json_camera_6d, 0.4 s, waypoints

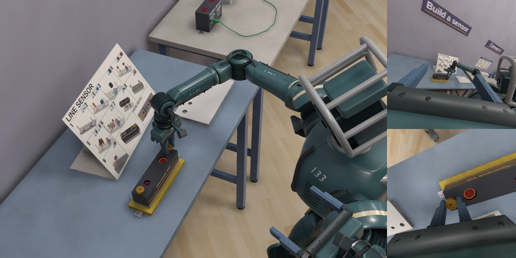R -86 63 1737, 5 68 73, -55 63 -55, 25. L 207 168 1009, -64 -47 60, 72 -64 27, 110. Base. Camera 1388, -6 -69 -72
{"right": {"position": [-0.086, 0.063, 1.737], "rotation": [0.835, 0.371, -0.407, -0.548, 0.633, -0.547], "gripper": 0.025}, "left": {"position": [0.207, 0.168, 1.009], "rotation": [-0.254, -0.607, -0.753, 0.721, -0.638, 0.271], "gripper": 0.110}, "base": [0.000, 0.000, 0.000]}

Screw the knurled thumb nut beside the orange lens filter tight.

{"right": {"position": [-0.086, 0.063, 1.737], "rotation": [0.095, 0.725, -0.682, -0.994, 0.105, -0.027], "gripper": 0.000}, "left": {"position": [0.207, 0.168, 1.009], "rotation": [-0.254, -0.607, -0.753, 0.721, -0.638, 0.271], "gripper": 0.110}, "base": [0.000, 0.000, 0.000]}
